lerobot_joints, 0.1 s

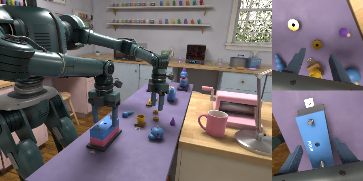R joints 79 28 -99 106 -103 79 -10, 401 -72 881, 0 0 -100, 100 -1 0, 70. L joints 75 30 -86 73 79 -83 88, 546 175 881, -1 0 -100, 70 -71 0, 54. Torso joints 427. Base. Camera 732 -670 1212, -31 90 -29, 94 34 3
{"right_j1.pos": 79.4, "right_j2.pos": 28.3, "right_j3.pos": -98.5, "right_j4.pos": 105.8, "right_j5.pos": -103.0, "right_j6.pos": 79.4, "right_j7.pos": -10.2, "right_grip.pos": 64, "left_j1.pos": 74.7, "left_j2.pos": 30.0, "left_j3.pos": -85.7, "left_j4.pos": 73.4, "left_j5.pos": 78.6, "left_j6.pos": -83.2, "left_j7.pos": 88.4, "left_grip.pos": 49, "t1.pos": 426.6, "forward.pos": 0.0, "left.pos": 0.0, "turn_left.pos": 0.0}

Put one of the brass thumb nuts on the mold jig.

{"right_j1.pos": 82.8, "right_j2.pos": 33.8, "right_j3.pos": -95.8, "right_j4.pos": 109.9, "right_j5.pos": -98.7, "right_j6.pos": 82.8, "right_j7.pos": -8.6, "right_grip.pos": 64, "left_j1.pos": 72.4, "left_j2.pos": 29.1, "left_j3.pos": -86.1, "left_j4.pos": 71.5, "left_j5.pos": 77.1, "left_j6.pos": -80.8, "left_j7.pos": 87.7, "left_grip.pos": 49, "t1.pos": 426.6, "forward.pos": -0.1, "left.pos": 0.0, "turn_left.pos": 0.0}
